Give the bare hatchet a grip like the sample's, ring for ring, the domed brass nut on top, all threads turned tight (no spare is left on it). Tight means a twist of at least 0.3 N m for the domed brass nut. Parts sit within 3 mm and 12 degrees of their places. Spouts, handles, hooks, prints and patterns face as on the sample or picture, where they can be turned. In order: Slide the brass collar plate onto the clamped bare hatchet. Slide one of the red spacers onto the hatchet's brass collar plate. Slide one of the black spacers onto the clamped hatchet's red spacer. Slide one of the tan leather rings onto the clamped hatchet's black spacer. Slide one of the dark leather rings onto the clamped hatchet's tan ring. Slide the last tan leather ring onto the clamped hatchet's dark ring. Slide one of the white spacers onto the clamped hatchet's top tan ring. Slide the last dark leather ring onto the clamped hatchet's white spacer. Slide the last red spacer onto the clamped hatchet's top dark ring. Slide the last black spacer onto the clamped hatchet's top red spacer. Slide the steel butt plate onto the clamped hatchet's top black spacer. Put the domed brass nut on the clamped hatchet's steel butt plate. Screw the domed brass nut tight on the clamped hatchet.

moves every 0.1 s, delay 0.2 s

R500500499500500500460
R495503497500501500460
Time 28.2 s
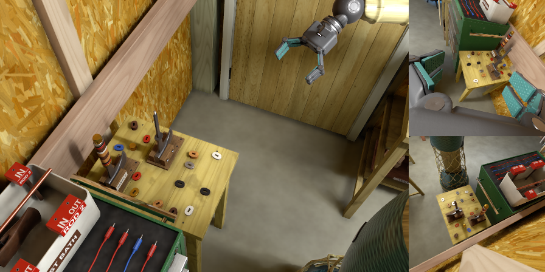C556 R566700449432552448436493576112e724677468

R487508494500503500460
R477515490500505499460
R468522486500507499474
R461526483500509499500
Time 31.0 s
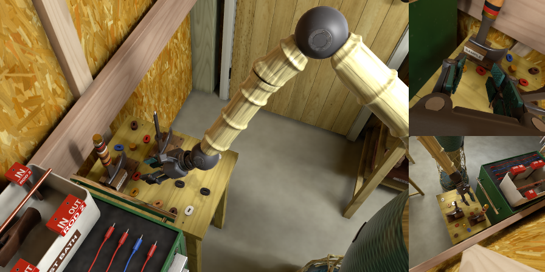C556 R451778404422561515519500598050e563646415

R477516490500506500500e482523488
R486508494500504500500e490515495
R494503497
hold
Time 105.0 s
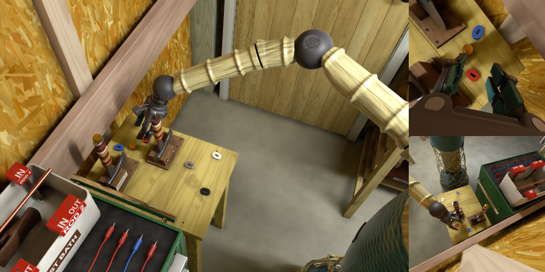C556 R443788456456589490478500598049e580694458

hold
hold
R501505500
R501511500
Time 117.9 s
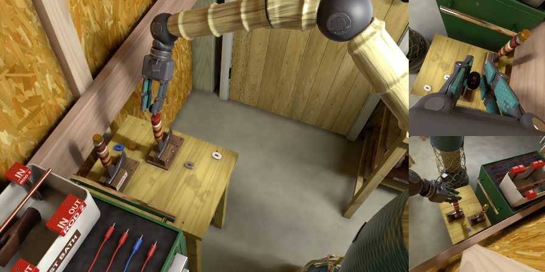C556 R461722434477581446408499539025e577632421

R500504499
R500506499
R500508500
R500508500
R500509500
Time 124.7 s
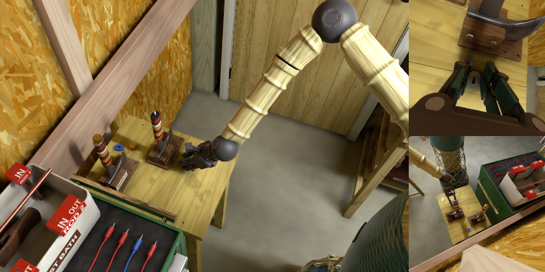C556 R485796427445580526544500590025e588663455

R499472501500490500500
R498466500500485500500e516465493
R497465499499482500500
R496465500499482500500
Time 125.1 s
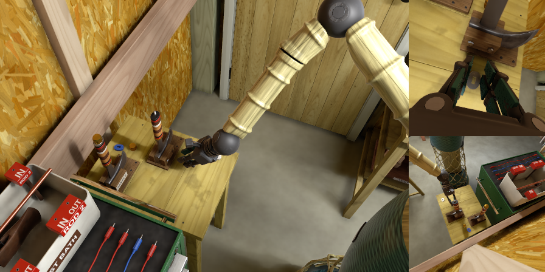C556 R485786427442579520533500594025e593652454

R496465500500482500500
R496466499500482499500
R496467498500482499500
R495466499500482500500
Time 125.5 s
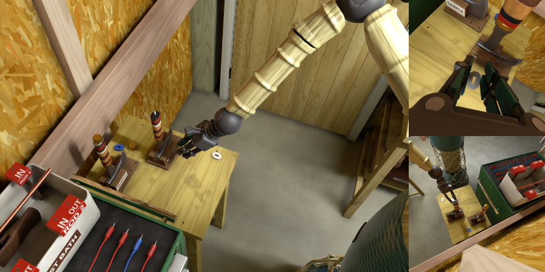C556 R483771427439579503506501600025e597635444

R494466500500482500500
R494466500500482500500
R493466499500482500500e496478466
R494466499500482499500e498485476
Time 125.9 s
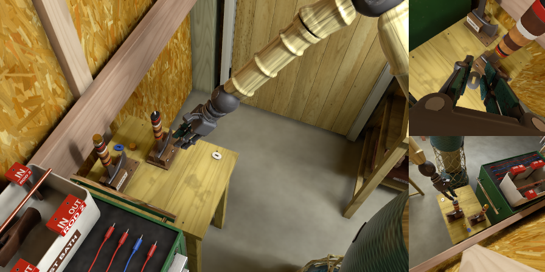C556 R481756427440579486478500597025e594619425

R493467500500482499500e499489483
R491467500500482500500e498494489
R489469500500482500500
R488470501500482500500
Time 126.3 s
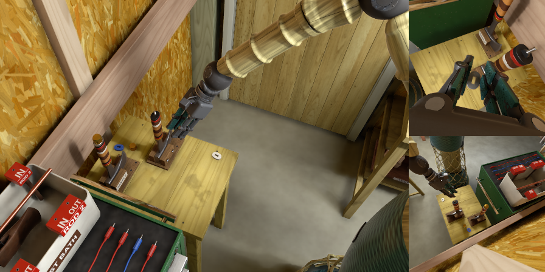C556 R478741426447579471452500588025e593614416

R486472502500482501500
R485476504499482501500
R482481506499482500500
R480485508500482500500
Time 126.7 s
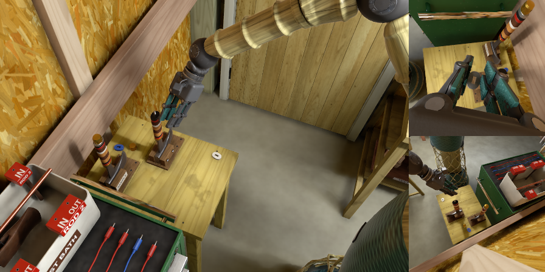C556 R473727427456579458430499571025e590616416

R479491510500483500500
R480496511500484501500
R484500510500487501500
R490501507500492500500
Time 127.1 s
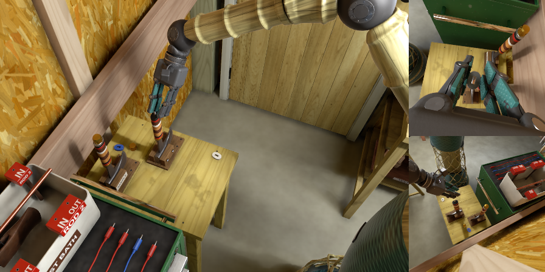C556 R465722431470579447413500550025e581627420

R495500503
hold
R500500500500500501500
hold
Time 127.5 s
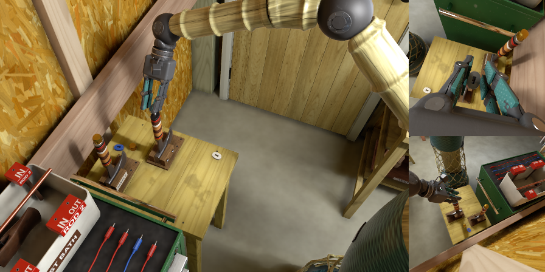C556 R461722434475579445409500540025e578632422

hold
R501502499
R501504499500499500500
R500506500
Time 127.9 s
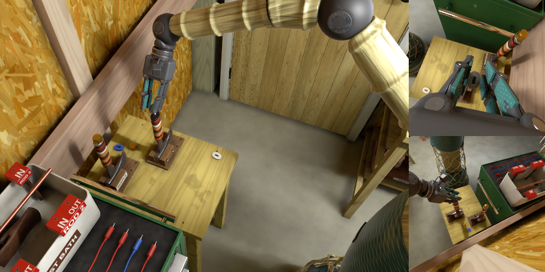C556 R461722434475579444408499540025e578632422

R500508500
R500509500
R500509499
R500508500
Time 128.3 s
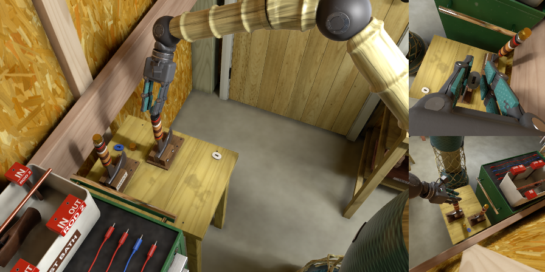C556 R461725434475579444408499539025e577634423

R501508500
R501506500
R500504499
R500502499
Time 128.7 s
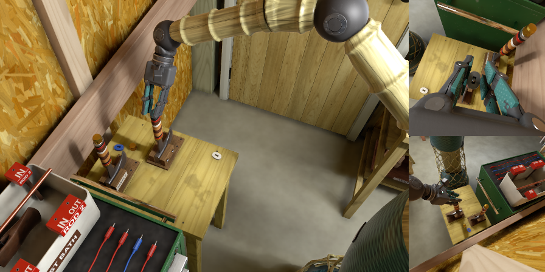C556 R461729434475579444408499540025e576635424

hold
hold
R500501500
R500501500500500499514
hold
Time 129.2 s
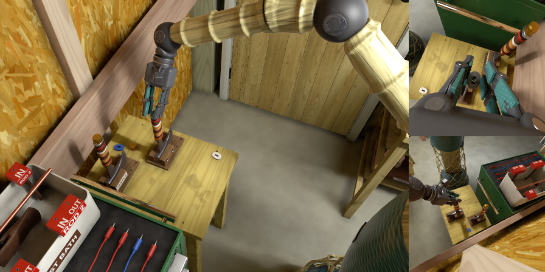C556 R461730434475579444408499540025e576635424

hold
hold
R501499501
R503499508
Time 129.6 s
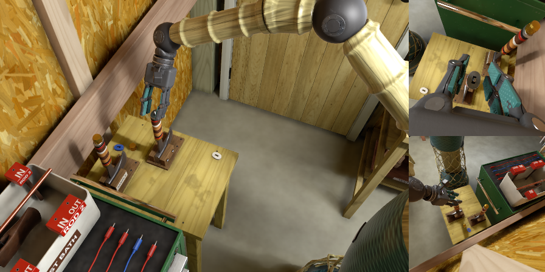C556 R461730434476579444408500540039e576635424

R505500517500501500500
R507504529499504500500
R507509537499507501500
R502517536500510501500
